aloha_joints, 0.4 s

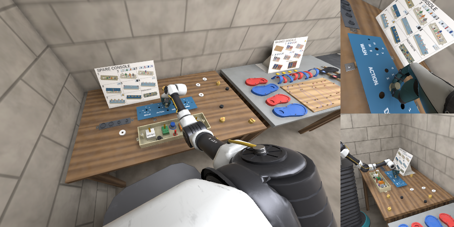R joints 36 9 61 26 -65 -32, 617 -261 42, 0 0 -100, 91 42 0, 13, tips 15 31 124, 24 58 125, 6 60 125, -10 41 58, -21 41 52. Torso joints 428. Base. Head -25 52. Camera 62 -36 704, 55 -26 -79, -42 -91 0
[0.624, 0.152, 1.066, 0.452, -1.128, -0.565, 0.13, 0.015, 0.031, 0.124, 0.024, 0.058, 0.125, 0.006, 0.060, 0.125, -0.010, 0.041, 0.058, -0.021, 0.041, 0.052, 0.428, 0.000, 0.000, 0.000, -0.438, 0.909]

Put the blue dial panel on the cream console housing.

[0.621, 0.158, 1.157, 0.443, -1.208, -0.526, 0.00, 0.015, 0.039, 0.122, 0.023, 0.055, 0.123, 0.006, 0.055, 0.123, -0.011, 0.042, 0.057, -0.021, 0.041, 0.052, 0.428, 0.000, 0.000, 0.000, -0.435, 0.908]
